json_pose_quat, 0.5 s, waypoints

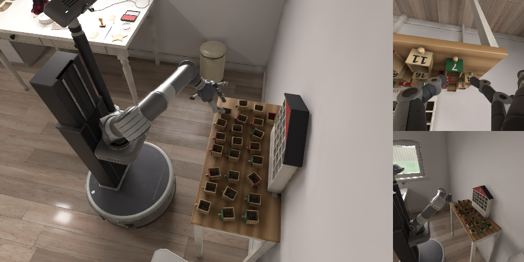R 547 259 68, 63 12 -76, -15 99 3, 52, tips 0 -39 176, 30 125 156, 0 36 178, -30 125 157. Base. Camera 628 -616 1050, -14 56 -81, 97 24 -1
{"arm": {"position": [0.547, 0.259, 0.068], "rotation": [0.341, -0.065, 0.937, 0.040], "gripper": 0.052, "thumb": [0.000, -0.039, 0.176], "index": [0.030, 0.125, 0.156], "middle": [0.000, 0.036, 0.178], "ring": [-0.030, 0.125, 0.157]}, "base": [0.000, 0.000, 0.000]}

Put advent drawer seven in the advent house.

{"arm": {"position": [0.543, 0.251, 0.067], "rotation": [0.338, -0.065, 0.938, 0.047], "gripper": 0.051, "thumb": [0.000, -0.038, 0.176], "index": [0.030, 0.125, 0.157], "ring": [-0.030, 0.124, 0.158]}, "base": [0.000, 0.000, -0.001]}
